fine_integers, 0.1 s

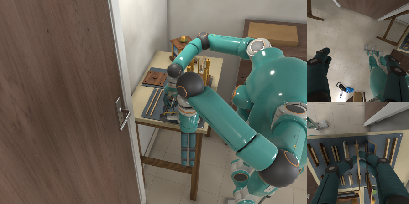R 462 -194 81, 7 -2 -100, 97 -24 7, 0, tips 0 -8 145, 12 8 147, -12 8 146. L 398 351 417, 0 -1 -100, 0 -100 1, 126, tips 0 75 145, 12 -74 147, -12 -74 147. Base. Camera 430 937 1111, 9 -74 -66, -100 -7 -5
46203,-19359,8120,24297,18993,687,0,0,-788,14506,1152,774,14656,-1152,843,14621,39840,35126,41715,31345,13,58,12610,0,7514,14544,1152,-7403,14656,-1152,-7404,14656,0,0,0

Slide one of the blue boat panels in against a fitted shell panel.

46106,-19384,9220,24292,19002,686,0,0,418,13897,1152,-280,14195,-1152,-56,14215,39838,35128,41712,31345,14,57,12610,0,7514,14544,1152,-7403,14656,-1151,-7404,14656,-14,7,-1
